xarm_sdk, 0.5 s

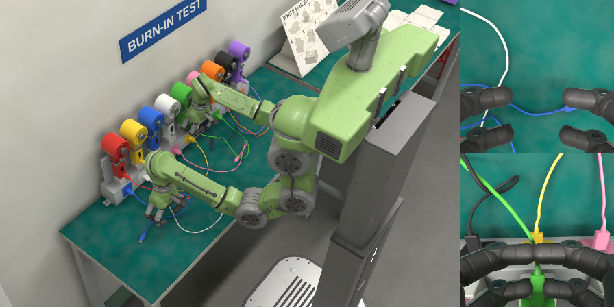R 622 -36 95, 19 0 -98, 0 100 0, 0, tips 18 -8 126, 18 4 126, -18 12 131, -18 -12 131. L 428 339 110, 0 0 -100, 0 100 0, 38, tips 18 27 131, 18 -27 131, -18 -28 131, -18 27 130. Base. Camera -345 1065 1531, 40 -55 -73, -79 -61 3
right.set_servo_cartesian([622.0, -36.5, 94.8, -179.8, 10.7, 179.8])
right.set_gripper_position(0)
right.move_thumb(18.2, -7.6, 126.0)
right.move_index(18.4, 3.9, 125.5)
right.move_middle(-18.4, 11.9, 130.9)
right.move_ring(-18.4, -11.8, 131.1)
left.set_servo_cartesian([428.2, 338.8, 109.7, -179.8, 0.1, 179.9])
left.set_gripper_position(258)
left.move_thumb(18.5, 26.9, 131.0)
left.move_index(18.4, -27.4, 130.5)
left.move_middle(-18.4, -27.6, 130.6)
left.move_ring(-18.4, 27.4, 130.5)
base.move(0.0, 0.0, 0.0)

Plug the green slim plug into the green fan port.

right.set_servo_cartesian([625.9, -37.2, 103.6, -180.4, 11.7, 179.7])
right.set_gripper_position(56)
right.move_thumb(18.2, -14.4, 129.7)
right.move_index(18.4, 10.9, 129.9)
right.move_middle(-18.4, 7.0, 129.1)
right.move_ring(-18.4, -6.7, 129.2)
left.set_servo_cartesian([427.9, 338.8, 109.9, -179.8, 0.1, 179.9])
left.move_index(18.4, -27.6, 130.5)
left.move_middle(-18.4, -27.7, 130.8)
left.move_ring(-18.4, 27.9, 130.5)
